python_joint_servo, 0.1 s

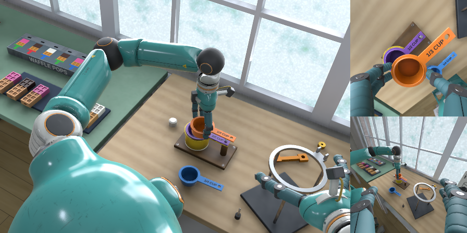R joints 46 69 46 135 -64 89 -75, 293 -226 409, 57 73 -37, 81 -57 11, 126, tips 0 -75 146, 12 74 147, -12 74 147. L joints 90 55 -57 104 -87 101 -54, 455 142 134, 0 0 -100, -54 -84 0, 67, tips 0 44 146, 12 -40 147, -12 -40 147. Torso joints 468. Base. Camera -198 -360 988, 51 48 -71, 72 -69 5
right.servo_j([0.795, 1.209, 0.802, 2.364, -1.111, 1.556, -1.305])
right.gripper.move(0.126)
right.move_thumb(0.000, -0.075, 0.146)
right.move_index(0.012, 0.074, 0.147)
right.move_middle(-0.012, 0.074, 0.147)
left.servo_j([1.567, 0.962, -0.996, 1.816, -1.512, 1.764, -0.942])
left.gripper.move(0.067)
left.move_thumb(0.000, 0.044, 0.146)
left.move_index(0.012, -0.040, 0.147)
left.move_middle(-0.012, -0.040, 0.147)
torso.move(0.468)
base.move(0.000, 0.000, 0.000)

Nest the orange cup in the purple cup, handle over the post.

right.servo_j([0.795, 1.209, 0.801, 2.364, -1.112, 1.555, -1.305])
left.servo_j([1.558, 0.972, -0.995, 1.815, -1.520, 1.756, -0.953])
left.gripper.move(0.052)
left.move_thumb(0.000, 0.034, 0.145)
left.move_index(0.012, -0.032, 0.146)
left.move_middle(-0.012, -0.034, 0.146)
